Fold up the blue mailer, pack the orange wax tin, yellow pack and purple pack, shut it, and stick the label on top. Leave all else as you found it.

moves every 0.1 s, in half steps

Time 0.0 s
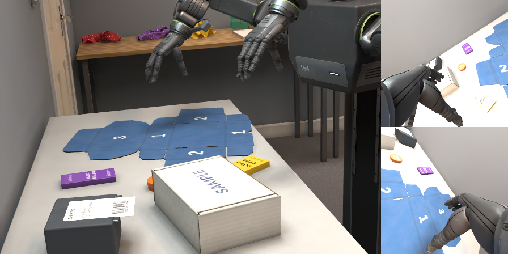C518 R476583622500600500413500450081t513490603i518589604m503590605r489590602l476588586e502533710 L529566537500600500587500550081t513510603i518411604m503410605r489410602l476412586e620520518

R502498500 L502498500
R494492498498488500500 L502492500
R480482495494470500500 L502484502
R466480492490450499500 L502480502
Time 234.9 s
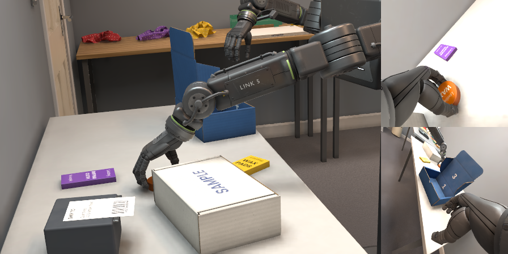C518 R532585691495600493441491419053t512507604i518572605m503573605r490573602l477572591e606569748 L472620526500600500600500499051t513493605i518430606m503430606r489434602l477433591e567556527

Lt500490499i500505499m500504499r500501500l500501500
Lt500491499
Li500506499
hold
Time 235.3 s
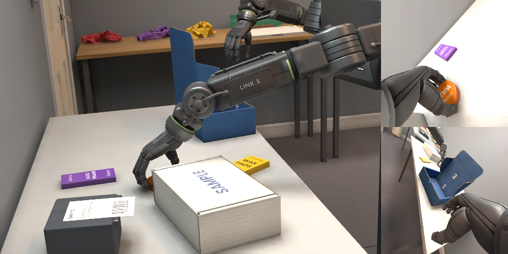C518 R532585691495600493441491419053t512507604i518572605m503573605r490573602l477572591e607569748 L472620526500600500600500499051t513493605i518430605m503430605r489435602l477433591e567556527

hold
hold
hold
L504498500
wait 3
L502484500
L502462500
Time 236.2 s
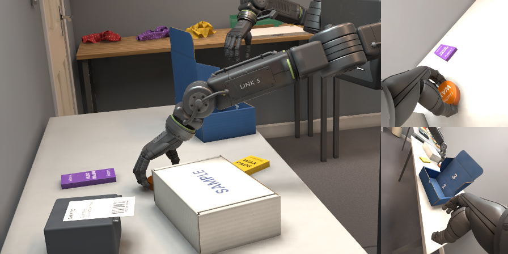C518 R532586691495600493441491419053t512507604i518572605m503573605r490573602l477572591e607569748 L472619526500600500600500499051t513493605i518430605m503430605r489435602l477433591e567556526

L502418500
L504380500e512432495
L513364511
L529374528500502500500
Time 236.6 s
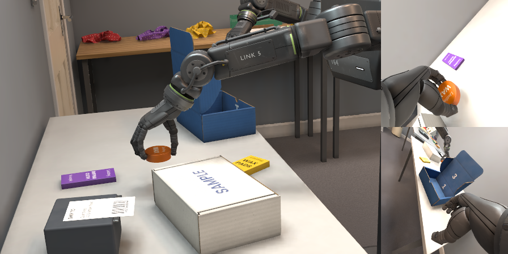C518 R532586691495600493441491419053t512507604i518572605m503573605r490573602l477572591e607569748 L473601527500600500600500499051t513493605i518430605m503430605r489435602l477433591e569547525

L557416563
L581456592500504500500
L602486613500506498500
L610496624e551448475
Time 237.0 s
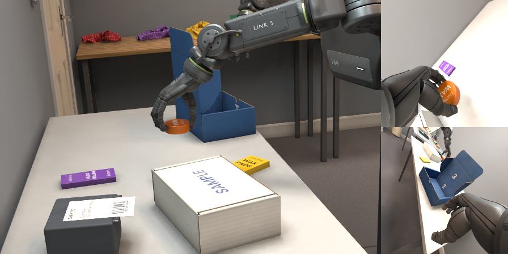C518 R532585691495600493441491419053t512507604i518572605m503573605r490573602l477572591e606569748 L485593542499600499600500497050t513493605i518430605m503430605r489435602l477433591e578533520

L612500626502506498500e543454484
L610500628502506500500
L610500626502506500500
L612500628502506498500
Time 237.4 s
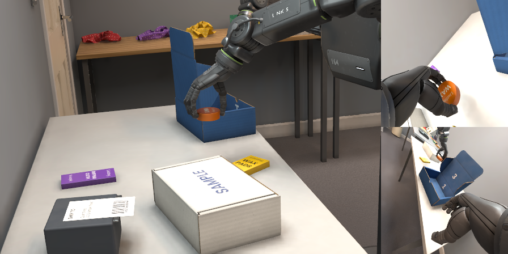C518 R532586691495600493441491419053t512507604i518572605m503573605r490573602l477572591e606569748 L500593560499600499600501494050t513493605i518430605m503430605r489435602l477433591e584526518

L612500628502506498500e503466518
L612502628502506498500e493466528
L610502626502506498500e482466537
L610500626500506498500e471470549
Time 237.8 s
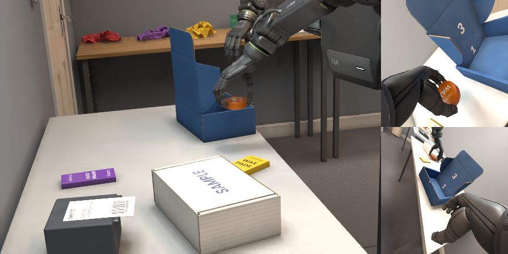C518 R532585691495600493441491419053t512507604i518572605m503573605r490573602l477572591e606569748 L520593583499600500600501491050t513493605i518430605m503430605r489435602l477433591e584520522

L608500626500506498500e463470558
L596500627500508498500e454474574
L538500626e439484591
L473500627502506498500e426498606
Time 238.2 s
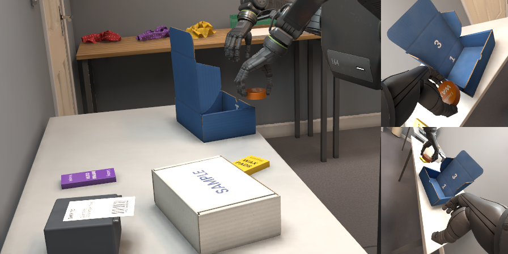C518 R532585691495600493441491419053t512507604i518572605m503573605r490573602l477572591e606569748 L532593604500600499599500488050t513493605i518430605m503430605r489435602l477433591e577516534

L423500626502506498500t501491500i499505500m501504500e422514614
L401500627502506500500e428524618
L397500627502506502500e434536617
L397498627502506502500e432566607
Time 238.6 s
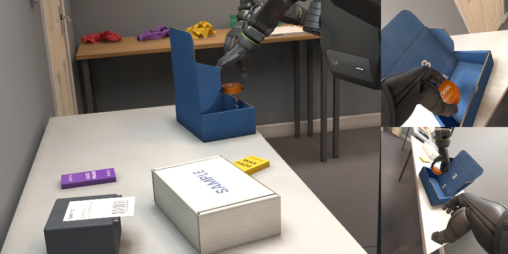C518 R532586691495600493441492419053t512507604i518572605m503573605r490573602l477572591e606569748 L516593625501600499599499485051t513493605i517430605m504430605r489435602l477433591e564518553

L395498627502506502500e431602599
L402500619502506502500e437622593
L430502584e458598568
L464500544
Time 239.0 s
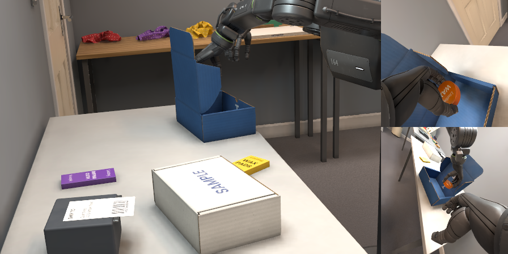C518 R531586691495600493441491419053t512507604i518572605m503573605r490573602l477572591e606569748 L501593643501600499598499482051t513493605i517430605m504430606r489435602l477433591e554535568

hold
hold
hold
L500500500502500500500
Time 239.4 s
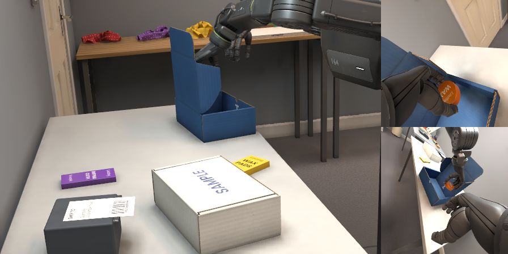C518 R532585691495600493441491419053t512507604i518572605m503573605r490573602l477572591e606569748 L500593643500600500598500482051t513493605i517430605m504430606r489435602l477433591e553537570

hold
hold
L502538498e490546497
L500576498e484590493
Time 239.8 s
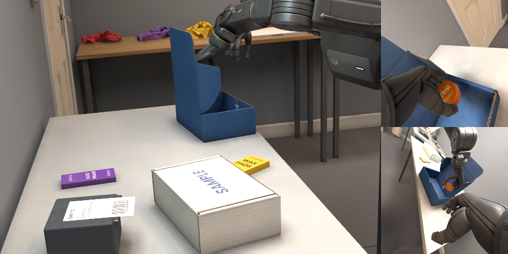C518 R532585691495600493441491419053t512507604i518572605m503573605r490573602l477572591e606569748 L500596644500600500598500482051t513493605i517430605m504430606r489435602l477433591e553538570

L500602498e482618497
Re500494500 L500598498e490618497
L504586498e498606498
Re498504500 L504574498e502590502
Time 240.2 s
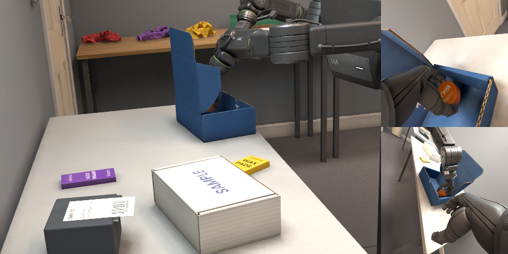C518 R532586691495600493441491419053t512507604i518572605m503573605r490573602l477572591e607568748 L500612644500600500598500482051t513493605i517430605m504431606r489435602l477433591e551557568

L504556498e504568502
L502542500e504548506
L502524500e504530502
hold
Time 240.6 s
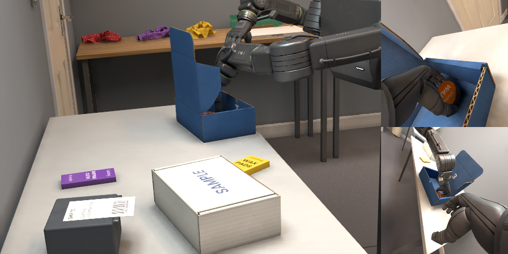C518 R532586691495600493441491419053t512507604i518572605m503573605r490573602l477572591e606569748 L500619644500600500598500482051t513493605i517430605m504431606r489435602l477433591e552567569

hold
hold
L502498498t500493500i500504500m500503499
Lt500498500i500501500m500501500
Lt500501500i500499500m500499500r500499500l500499500
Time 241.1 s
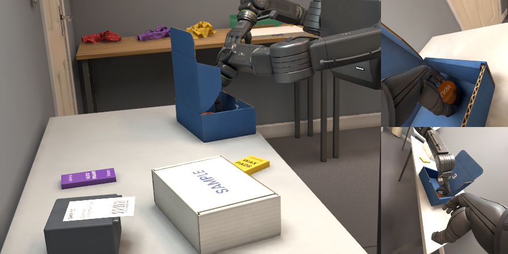C518 R532586691495600493441491419053t512507604i518572605m503573605r490573602l477572591e606569748 L500619644500600500598500482051t513494605i518430605m504430605r489435602l477433591e552567569

Lt500501500m500498500r500498500l500498500
Lt500502500i500498500m500498500r500497500l500497500
Lt500502500i500497500m500497500r500497500l500497500
Lt500506500i500493500m500493500r500493500l500493500
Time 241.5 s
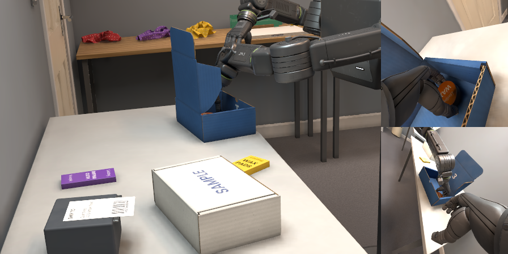C518 R532586691495600493441491419053t512507604i518572605m503573605r490573602l477572591e606569748 L500619644500600500598500482055t513496605i518428605m503428605r489433602l477431591e552567568

Lt500510500i500489500m500489500r500485500l500488498
Lt500507500r500486500
Lr500490499l500493497
Li500499500l500496498
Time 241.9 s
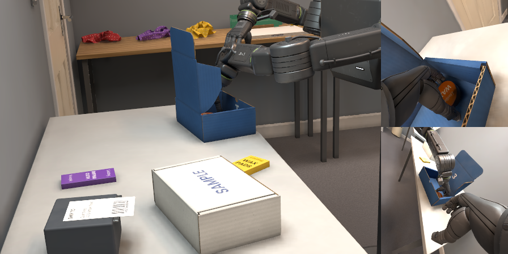C518 R532586691495600493441491419053t512507604i518572605m503573605r490573602l477572591e606569748 L500619644500600500598500482074t513504605i518417605m503418606r489418602l477419589e552567568

hold
hold
hold
L502496498
L502484498
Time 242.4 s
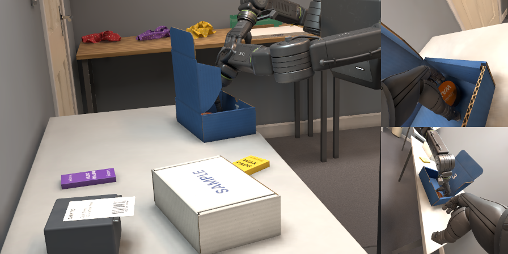C518 R532586691495600493441491419053t512507604i518572605m503573605r490573602l477572591e606569748 L500619644500600500598500482074t513504605i518417605m503417605r489417602l477417588e552567568

L502462498
L502418498
Re500498500 L506378496e496410494
L525372477500506500500e502382468
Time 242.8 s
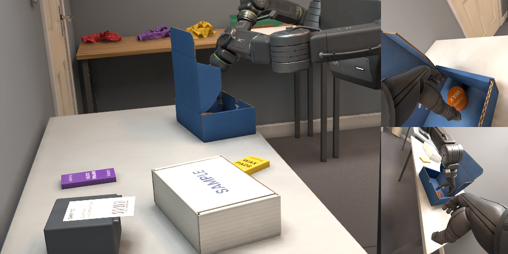C518 R532586691495600493441491419053t512507604i518572605m503573605r490573602l477572591e606569748 L500605643500600500598500482074t513504605i518417605m503417605r489417602l477417588e551562568

L550390455500512500500e511384438
L582432420500518500500t499500500e527404397
L606466395500524500500e541436370
L620490378500528498500e556462353
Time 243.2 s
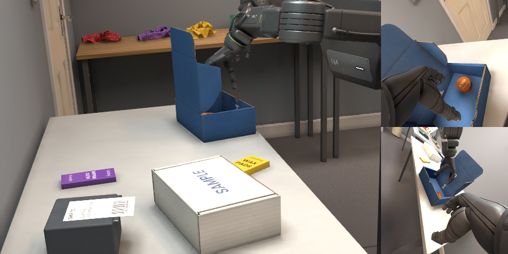C518 R532586691495600493441491419053t512507604i518572605m503573605r490573602l477572591e606569748 L513594631499600500596501472074t512504605i518417605m503417605r489417602l477417588e555544553

L625498372498530498500e570484345
L609500365498530498500e586496346
L583502358498530498500e602516347
L542502346500530496500e618528354
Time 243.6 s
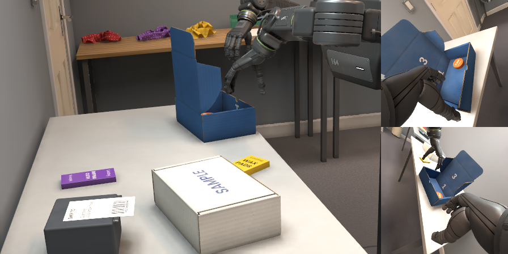C518 R532586691495600493441491419053t512507604i518572605m503573605r490573602l477572591e606569748 L529594609499600500590501456074t512504605i518417605m503417605r489417602l477417588e568543528

L509502334500530496500
L485502327500530498500
L475500322498528500500
L473500324498528500500
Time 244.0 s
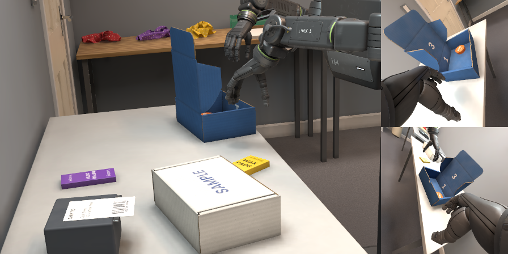C518 R532585691495600493441491419053t512507604i518572605m503573605r490573602l477572591e606569748 L527594580500600500581500441074t512504605i518417605m503417605r489417602l477417588e589548508

L471500322498528500500
L471500324500530500500
L475506330500530500500e553520479
L481538365500524502500
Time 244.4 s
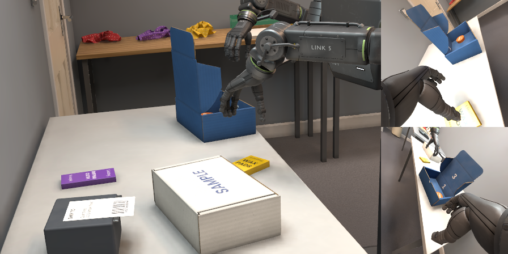C518 R532585691495600493441491419053t512507604i518572605m503573605r490573602l477572591e606569748 L523594555501600501572500430074t512504605i518417605m503417605r489417602l477417588e603552501

L487574405498516502500
L492596452
L497592478498504500500
L502564494
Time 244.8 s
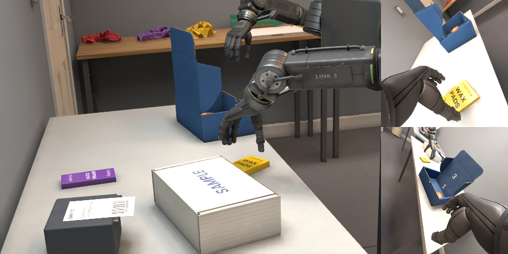C518 R532585691495600493441491419053t512507604i518572605m503573605r490573602l477572591e606569748 L521609543500600501567500425074t512504605i518417605m503417605r489417602l477417588e604558501

hold
hold
hold
hold
L500510498
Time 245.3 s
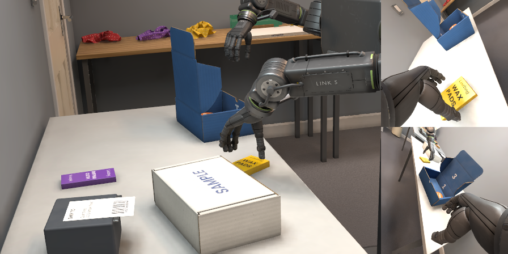C518 R532585691495600493441491419053t512507604i518572605m503573605r490573602l477572591e606569748 L521612543500600500566500425074t512504605i518417605m503417605r489417602l477417588e604560501

L500520498
L500528498
L502530498
L502530500
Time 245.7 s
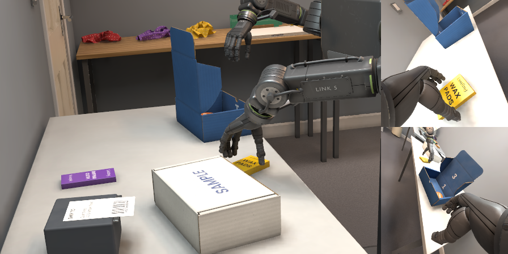C518 R532585691495600493441491419053t512507604i518572605m503573605r490573602l477572591e606569748 L521616542500600500566500425074t512504605i518417605m503417605r489417602l477417588e604562501

L502528500
L502520500
hold
hold
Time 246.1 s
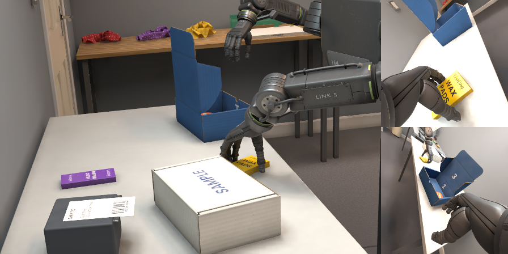C518 R532585691495600493441491419053t512507604i518572605m503573605r490573602l477572591e606569748 L521620542500600500566500425074t512504605i518417605m503417605r489417602l477417588e604563501

hold
hold
Lt500495500i500506500m500505500r500507500l500501501
Lt500490500i500511500m500511500r500512500l500505503
Lt500489500i500512500m500512500r500513500l500507503
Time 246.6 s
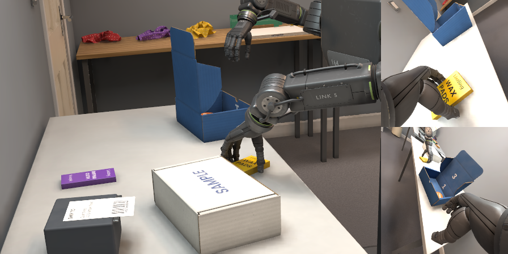C518 R532585691495600493441491419053t512507604i518572605m503573605r490573602l477572591e606569748 L521620542500600500566500425061t512498605i518425605m503424606r489425602l477419589e604563501

Lt500490500i500511500m500512500r500512500l500510503
Lt500498500i500505500m500505500r500505500l500509502
Li500501500m500499500r501500500l500508501
Lt500492500i500501500m500499499r501500500
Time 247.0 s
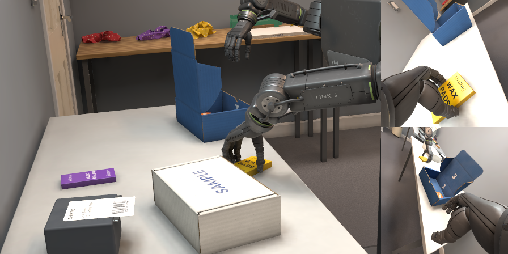C518 R532585691495600493441491419053t512507604i518572605m503573605r490573602l477572591e606569748 L521620542500600500566500425056t513497605i518429605m503429606r490430602l477430592e604563501

Lt500489500i500502500
Lm500502500r500501500
Li500505500m500503500l500501500
Lm500504500
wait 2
L502484500e498486500
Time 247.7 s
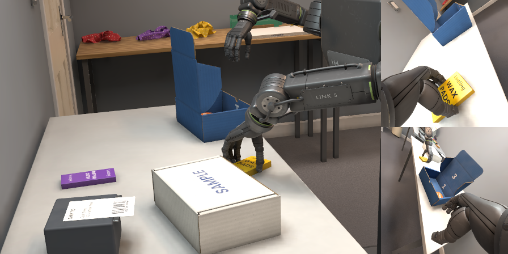C518 R532585691495600493441491419053t512507604i518572605m503573605r490573602l477572591e606569748 L521620542500600500566500425054t513495605i518429605m503429605r490429602l477432592e604563501

L502464500
L502422500
L502386502
L505368512500496500500
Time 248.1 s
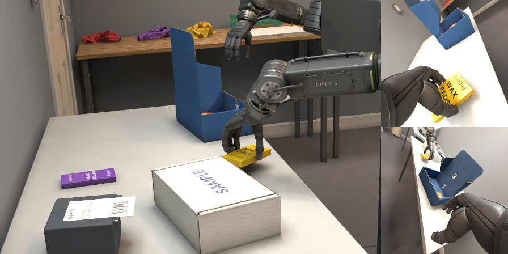C518 R532585691495600493441491419053t512507604i518572605m503573605r490573602l477572591e606569748 L521610542500600500566500425054t513495605i518429605m503429605r490429602l477432592e604559501

L510374531500488500500
L520412571500474500500e500452502
L530452610500460500500e488458507
L539484640500450500500
